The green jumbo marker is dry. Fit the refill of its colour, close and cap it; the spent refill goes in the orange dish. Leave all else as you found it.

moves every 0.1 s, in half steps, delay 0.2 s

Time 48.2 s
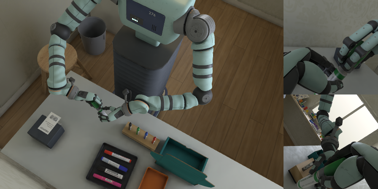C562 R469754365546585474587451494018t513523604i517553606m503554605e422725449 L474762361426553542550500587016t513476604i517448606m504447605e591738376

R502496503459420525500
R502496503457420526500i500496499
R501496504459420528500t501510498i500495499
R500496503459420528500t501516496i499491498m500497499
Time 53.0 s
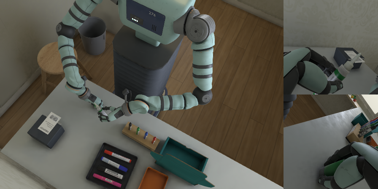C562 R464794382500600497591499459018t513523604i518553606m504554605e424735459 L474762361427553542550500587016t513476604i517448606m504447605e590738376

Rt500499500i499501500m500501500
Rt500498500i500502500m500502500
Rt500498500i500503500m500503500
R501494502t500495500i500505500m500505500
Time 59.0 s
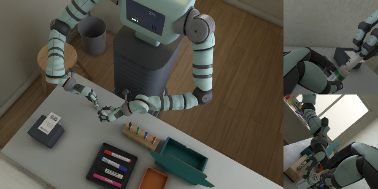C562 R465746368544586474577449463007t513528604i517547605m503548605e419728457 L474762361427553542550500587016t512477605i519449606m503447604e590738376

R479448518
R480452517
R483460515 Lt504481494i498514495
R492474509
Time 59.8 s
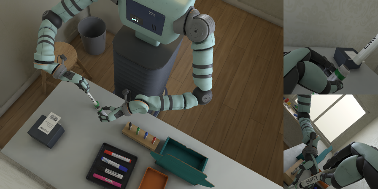C562 R458730373544586474577449463007t513528604i517547605m503548605e411720461 L474762361427553542550500587016t513477605i518448606m503447604e590738376

R492504496493496508500
R483512490484490519500
R475520486477484527500
R471524484474480532500
R470524483472478533500
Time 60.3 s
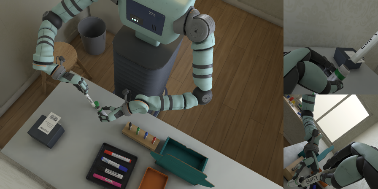C562 R456732372541587472580451467007t513528604i517547605m503548605e412720460 L474762361427553542550500587016t513477605i518448606m503447604e590738376

R469524481471478534500t500509498i500494498m501496498 L502496503
R467526482471480534500t500510497 L506488511
R468526484472480536500t500511496i500493497 L509478518
R468526484472480536500 L512472523
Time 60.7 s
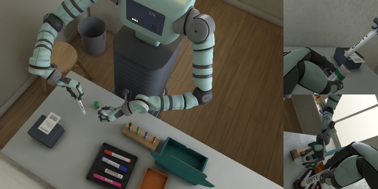C562 R448738367524587457595469492007t513528604i518547605m503548605e413720456 L474762361427553542550500587016t513477605i518448606m503447604e591738376

R468526484471480534500m500495498 L514466529
R468526484471480534500 L515464531
R467526482471480534500 L515466531
R467528482472480536500 L515464531
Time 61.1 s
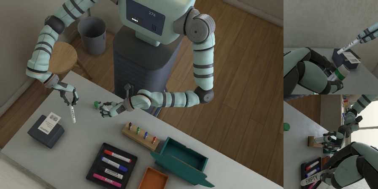C562 R441744363512581443599492509006t513528604i518546605m504548605e415721454 L476758365427553542550500587016t513477605i518448606m503447604e593739378

R467528482472480536500 L515464531
R467526482472480533500 L514466529
R468524484474480532500 L513468528
R476520488479484525500 L511474522i499515494m500503499
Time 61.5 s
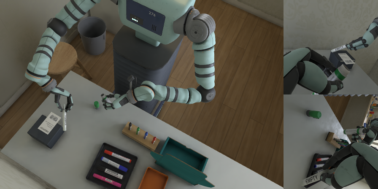C562 R432751357502567425593525525006t513529604i518546605m504548605e418724453 L479749372427553542549500587016t513477605i518448606m503447604e596740380

R484514492484490519500 L507480517
R492506496t501509498i499495499 L506488511
R498498501497500502500t501507499i499496499m500496498
hold
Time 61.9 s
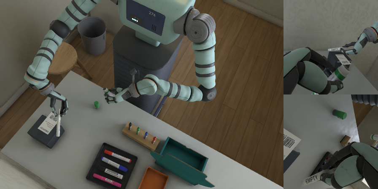C562 R426756354500554416583547530006t513529604i518546605m503548605e420726453 L481744377426553542550500587016t513477605i518448606m503447604e597740381

R501496502t501507498
hold
B501507504
B504518511
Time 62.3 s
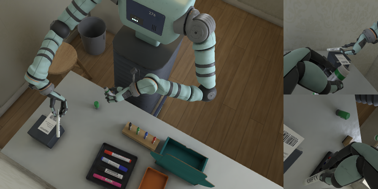C562 R426756354500553415583548530006t513528605i518546605m503548605e420727453 L482744377427553542550500587016t513477605i518448606m503447604e597740381

B506530518
B508541524
B509550530
B510557534
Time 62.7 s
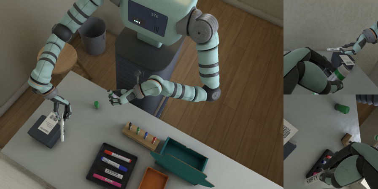C562 R433756346503552415582548532006t513528604i518546605m503548605e426726445 L489744372426554540547500588016t513477605i518448606m503447604e606740378

B511560536
B511561537
L498496504 B510559536
B510554533
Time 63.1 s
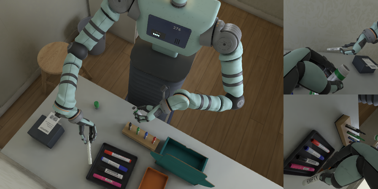C562 R467756321511553416578548540006t513528604i518546605m503548605e448726419 L519744352422553532538500593016t513477605i518448606m503447604e633740371

B509547528
B507538523
Lt502481494m500502500 B505527516
B503514508
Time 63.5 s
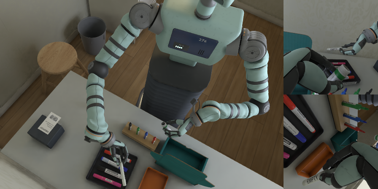C562 R501756300519553417573548548006t513528604i518546605m503548605e471727396 L550744336419553524528500596016t513477605i518448606m503447604e661740366

hold
hold
hold
hold
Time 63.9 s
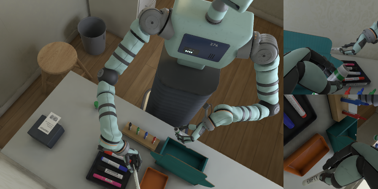C562 R512756294522553418572548550006t513528604i518546605m503548605e479727389 L560744332418553522525500597016t512476605i518448606m503446605e669741366

Rt499508497
Lm500504498
hold
hold
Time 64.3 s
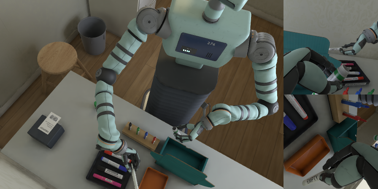C562 R511756294522553418572548550006t513528604i518546605m503548605e479726389 L559744332418553522525500597016t512476605i518448606m503446605e669740366

hold
R520516490499504498500
R543534478499506496500
R556544471498508494500
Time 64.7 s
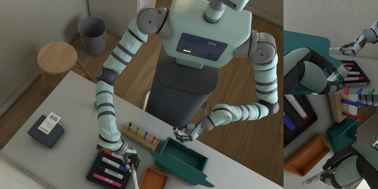C562 R511756294522553418572548550006t512528604i518546605m503548605e479726389 L559744332418553522525500597016t512476605i518448606m503447605e670740366

R559550469498510494500t501509498i499495498m501495498
R559552469498510494500t501511497i499494498
R556552471498510494500
R540552480
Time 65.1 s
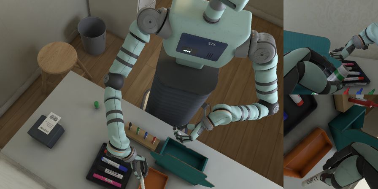C562 R522766288520551416577545545006t513528604i518546605m503548605e489730385 L559744332418553522525500597016t512476605i518448606m503447605e669740366

R524550489499504498500i499493497m500495497
R512540496500502500500
R506530501
R502524503t501509497i500495498m500496498
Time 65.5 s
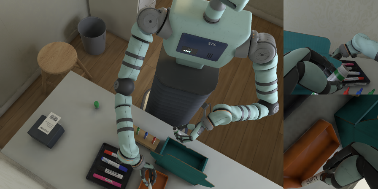C562 R530777283517550415580543542006t513528604i518546605m504548605e500732380 L559744332418553522525500597016t512476605i518448606m503447605e669740366

R500520503t500507498i500496499
R500510503
Lt505481494m500503499
hold
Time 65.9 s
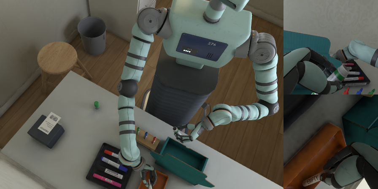C562 R532785282517550415580543541006t513528604i518546605m503548605e504732379 L559744332418553522525500597016t512476605i518448606m503447605e669740366

hold
Rt500504499i500498499m500498499
R500496503500502497500t500501500i500501500m500499500
Rt500499500m500501500
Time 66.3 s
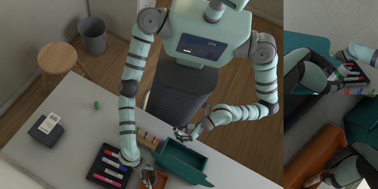C562 R532785282517550415580543541006t513528604i518546605m503548605e504732379 L559744332418553522525500597016t513477605i518448606m503447605e670740366

Rt500498500i500502500m500502500
Rt500498500i500502500m500503500 Lt502480493
R500494503t500497500i500503500m500503500
R498488511t500492500i500511500m500509500
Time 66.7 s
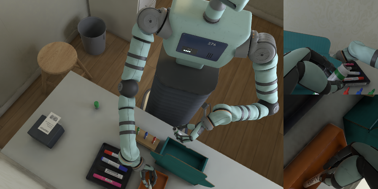C562 R532785282517550415581542541009t513527605i518548606m503549605e504732379 L559744332418553522525500597016t514477605i518448606m503447605e670740366

R497480520t500491500i500512500m500510500
R496476525498498501500t500494500 Lt503481494i499516494
R495474524t500497500
R497466520m501502500
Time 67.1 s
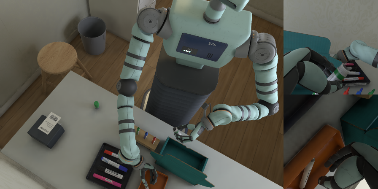C562 R531783284517550415581542541024t513520605i518557606m503557605e502734381 L559744332418553522525500597016t513476604i518448606m503447605e670740366

R497454517
R489440516500500500500
R480432517
R458438524
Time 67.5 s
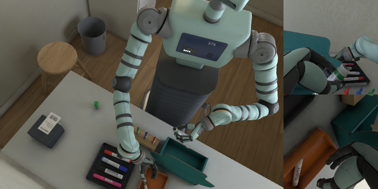C562 R530777288517550415581543541031t512517605i518561606m503561605e496736386 L559744332418553522525500597016t513476605i517448606m503447605e669740366

R436450528
R437462526
R451472521
R474484512
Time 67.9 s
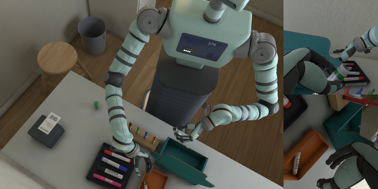C562 R521763293517550415581543541032t512517605i518561606m504562605e486733391 L559744332418553522525500597016t513476605i517448606m503447605e670740366

R492494503
hold
hold
hold
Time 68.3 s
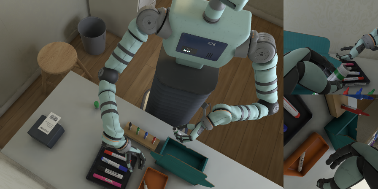C562 R514760296517550415581543541032t512517605i518561606m504562605e481732394 L559744332418553522525500597016t513476605i517448606m503447605e669740366

Lt502482494
R496494508505506496500t500498500i500502500m500502500
R489488518512518486500
R480482527518528477500
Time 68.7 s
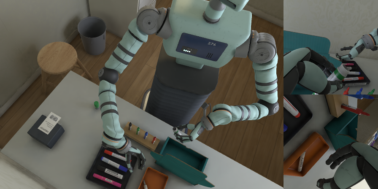C562 R514760296517550415581542541032t512517605i518561606m504562605e481732393 L559744332418553522525500597016t512476605i517448606m503447605e669740366

R473476535524536472500
R471474539529542469500
R471476539528542467500
R471476539527542465500
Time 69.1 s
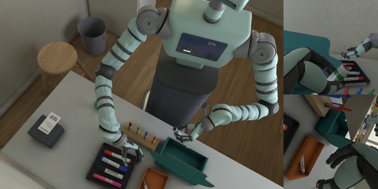C562 R509757302507561421595521525035t512515605i518563606m504563605e477732399 L559744332418553522525500597016t512476605i517448606m503447605e669740366

R471476539528542467500
R470474537528542467500
R469476538528542467500
R470476537528542467500
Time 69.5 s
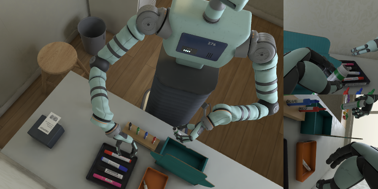C562 R503753310501574433600497498036t512515605i518563606m504564605e470731408 L559744332418553522525500597016t512476605i517448606m503447605e670740366

R473478537528542467500
R477482537529542466500
R485486536529542466500
R492490536528542467500
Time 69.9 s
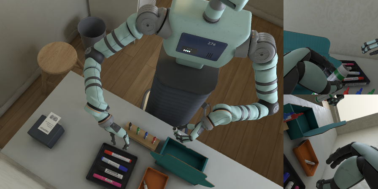C562 R496748319503588453588475459036t512515605i518563606m504564605e464728417 L559744332418553522525500597016t512476605i517448606m503447605e669740366

R497496537528542467500e490496537
R503500538528542467500e495500536
R509504536528542467500
R518510534528542467500
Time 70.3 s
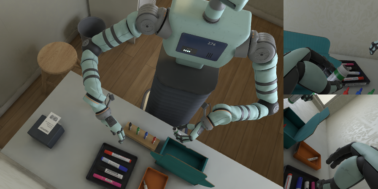C562 R494747327512594468565468431036t512515605i518563606m504564605e460725426 L559744332418553522525500597016t512476605i517448606m503447605e669740365

R525514537528542467500
R529516536528544467500
R532520536529544466500e513518528
R533522535529542466500e519524526
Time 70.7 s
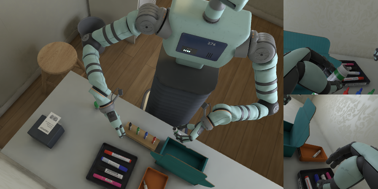C562 R498750336530594483526475407036t512515605i518563606m504564605e460725434 L559744332418553522525500597016t512476605i517448606m503447605e669740365

R531522532528542467500e522526523
R532526526523534473500
R534534519517522483500
R534538509508512491500
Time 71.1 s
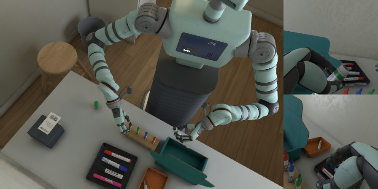C562 R505755342547588490494491401036t512515605i518563606m504564605e463730440 L559744332418553522525500597016t512476605i517448606m503447605e669740365

R531538502
R523528501
R513512500
R503502500500500500500
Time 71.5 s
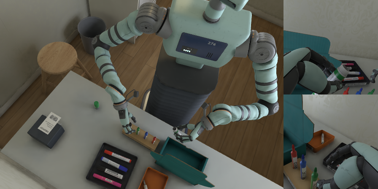C562 R512763345553584490483500402036t512515605i518563606m504564605e469736442 L559744332418553522525500597016t512476605i517448606m503447605e669740365

hold
hold
R508508501t500506500i500494500m500495500
R516520498
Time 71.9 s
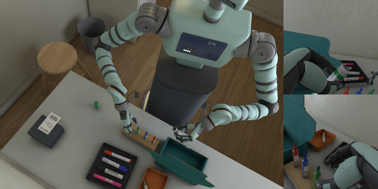C562 R513765345553584491483500401036t512515605i518563606m504564605e471738442 L559744332418553522525500597016t512476605i517448606m503447605e669740365

R518522497i500494500 Lt502483495i500515494m501503499
R516518498t500505500i500494500m500495500
R511514502t500504500i500494500m500495500
R507508502t500504500i500494500m500495500 Lt503484495i498513495
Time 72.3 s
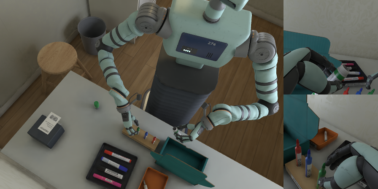C562 R516769344554584491483500401025t512520605i518558606m504559605e473740441 L559744332418553522525500597016t512476605i518448606m503446605e669740365

R506502501t500504500i500494500m500495500
R503498500t500505500i500494500m500495500
Rt500505500i500493500m500495500
Rt500501500i500497500m500495500 Lt505483495
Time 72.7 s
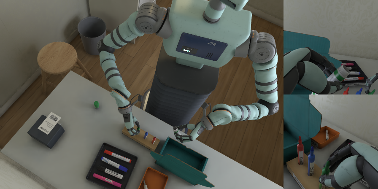C562 R517772344553584491483500401013t513525605i518550606m504553605e475742441 L559744332418553522525500597016t511477605i518449606m504446605e669740365

Ri500499499m500495500
R501498502t500500499m500495500
Rt500503499i499498499m500499500
R501494502t501509498i499492498m500500499 L498496501
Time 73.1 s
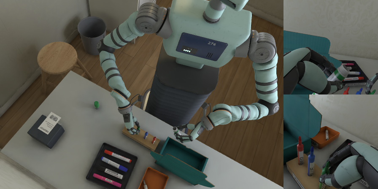C562 R517772344553584491483500401010t512525605i518548606m504548605e475742441 L559744332418553522525500597016t513477605i518449606m504447605e669740365

R501472502t501515496i499489497m500498498 L490492497
R501450502t501514496 L478488494
R499440498502502499500 L466482491
R497434492501506494500 L458478486
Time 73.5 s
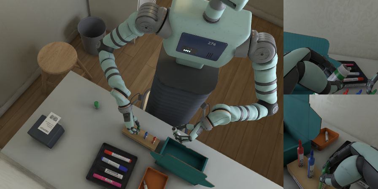C562 R517769344553584491483500401008t512526605i518547606m504547605e474741441 L558743332418553522525500597016t513477605i518449606m504447605e668740365

R491436474502522486500e498500474 L458478486499498498500
R484440457504538475500 L462480489
R482442449505544469500t502513496m500496498 L471484491
R482440446506546468500t503514496i499489496 L481486494
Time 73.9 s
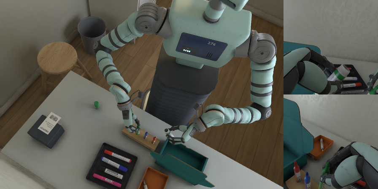C562 R516755339558580485471503404007t512527605i518547606m504547605e471739436 L548739328418554521525500597016t513477605i518449606m504447605e659741359

R481438444506548468500t503516495i499488495m500495498 L490492497500500500500
R481440444505550469500 L498496501
R484440445505548469500
R486442448505546469500
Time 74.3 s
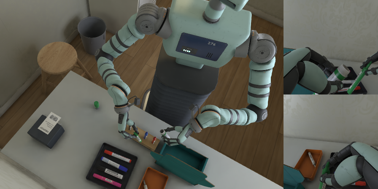C562 R512743328567567469446517418007t512527605i518547606m503547605e474741426 L544738327419554521525500597016t513477605i518449606m504447605e653740357

R489452458504538475500
R491464472504528482500 Lt502483495
R495480486500516490500
R500492497t503514496i498490496m500496498
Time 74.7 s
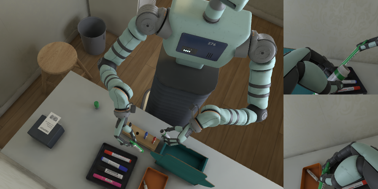C562 R508730315567553447426535442007t512527605i518546606m503547605e478740413 L544738327419554521525500597016t513477605i518449606m504447605e653740357

Rt502512497i499492497
hold
Rm501497499
hold
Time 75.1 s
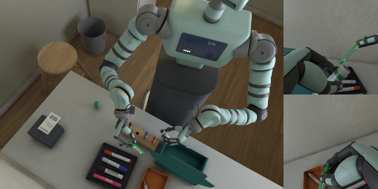C562 R508729314566551444425537446007t512527605i518547606m503547605e479740410 L544738327419554521525500597016t513477605i518449606m504447605e653740357

hold
L503496500
hold
hold
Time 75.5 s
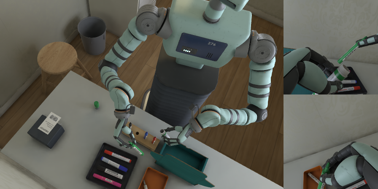C562 R508729314566551444425537446007t512527605i519547606m504547605e479740410 L544738327419554521525500597016t513477605i518449606m504447605e653740357

R503498500
hold
B499497498
B497489493
B495477487
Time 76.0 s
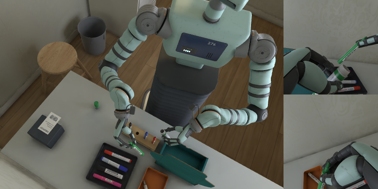C562 R508729313566551444425537446007t512527605i519547606m504547605e480740410 L544737327419554521525500597016t513477605i518449606m504447605e653740357

B492465480
Rt503512496m500496498 B489454473
B487447469
B485442466
